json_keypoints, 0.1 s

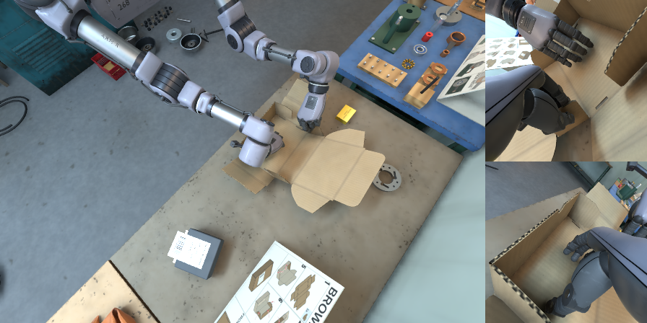R 579 10 16, 2 0 -100, -21 98 0, 80, tips 16 0 124, 25 97 125, 5 93 124, -15 95 122, -37 91 108. L 646 179 59, 38 9 -92, -9 99 6, 0, tips 14 -40 124, 21 -52 124, 5 -51 124, -12 -42 56, -28 -40 51. Base. Camera 783 -271 802, -28 22 -93, 71 70 -5
{"right": {"points": [576.1, 9.6, 136.0, 589.0, -39.3, 16.2, 568.1, 58.4, 15.8], "thumb": [16.0, 0.3, 124.3], "index": [25.1, 97.2, 124.9], "middle": [5.0, 93.3, 123.8], "ring": [-15.1, 94.9, 121.9], "little": [-37.3, 90.8, 108.4]}, "left": {"points": [600.5, 167.9, 169.5, 644.9, 188.5, 59.4, 646.8, 168.7, 58.3], "thumb": [13.9, -40.0, 123.8], "index": [20.9, -52.3, 124.3], "middle": [5.0, -51.1, 124.1], "ring": [-11.7, -42.5, 55.8], "little": [-27.7, -39.8, 51.0]}, "base": [0.0, 0.0, 0.000]}

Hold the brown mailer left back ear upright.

{"right": {"points": [570.2, 11.1, 116.9, 582.7, -41.7, -0.7, 564.3, 54.2, -5.1], "thumb": [15.4, 0.6, 124.4], "index": [24.8, 93.2, 125.5], "middle": [5.0, 93.2, 125.2], "ring": [-15.4, 94.9, 121.9], "little": [-38.0, 93.4, 107.0]}, "left": {"points": [577.3, 156.8, 158.8, 624.5, 185.5, 51.8, 627.0, 165.4, 49.4], "thumb": [21.3, -76.6, 103.5], "index": [19.9, -35.6, 116.0], "middle": [5.0, -34.1, 114.2], "ring": [-11.6, -42.1, 56.2], "little": [-27.4, -39.5, 51.3]}, "base": [-0.1, -0.1, 0.000]}
